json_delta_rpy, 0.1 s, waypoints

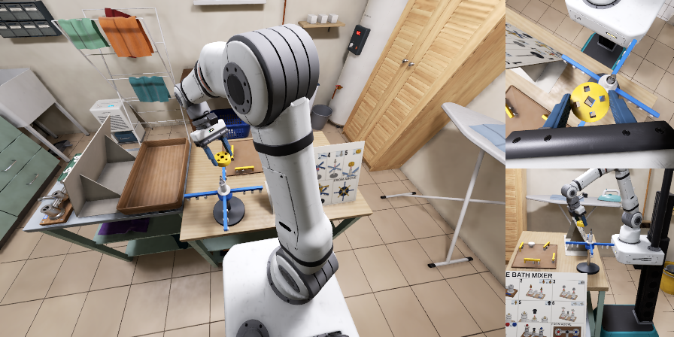R 421 182 311, -40 -29 -87, -59 81 0, 57. Base. Head -9 51. Camera -2 138 756, 62 -10 -78, -16 -99 0

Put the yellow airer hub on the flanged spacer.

{"arm": {"position": {"x": -2.2, "y": 1.8, "z": 0.4}, "rotation": {"roll": 0.1, "pitch": 0.2, "yaw": -0.5}, "grip": 0.43}, "base": {"forward": -0.4, "left": 0.0, "turn_left": 0.0}, "head": {"pan": 0.1, "tilt": 0.0}}
